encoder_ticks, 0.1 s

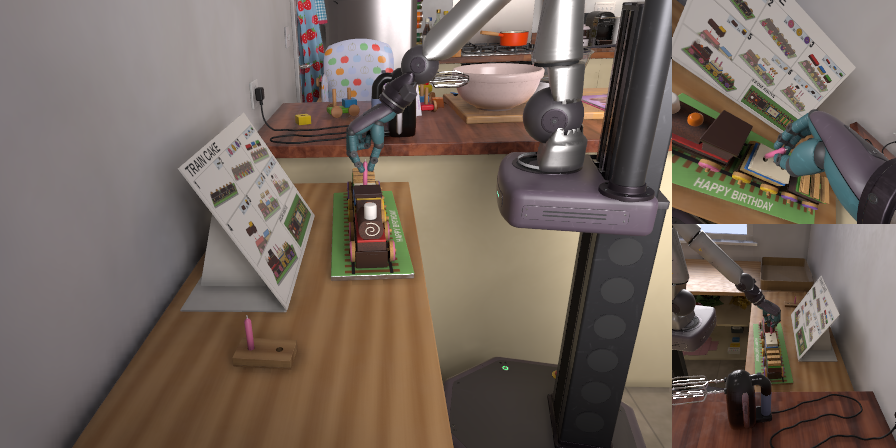R joints 3 3 11 131 9 9 -12, 439 73 159, 0 0 -100, 98 19 0, 2, tips 15 37 125, 24 56 126, 6 52 126, -10 40 63, -21 39 57. Torso joints 644. Base. Camera 203 1124 494, 26 -88 -40, -96 -27 -4
2080,2086,2170,3535,2152,2151,1911,2,15,37,125,24,56,126,6,52,126,-10,40,63,-21,39,57,644,0,0,2048

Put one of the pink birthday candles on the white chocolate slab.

2084,2087,2171,3537,2160,2149,1903,0,15,42,124,23,53,125,6,50,125,-10,40,63,-21,39,58,644,0,0,2048
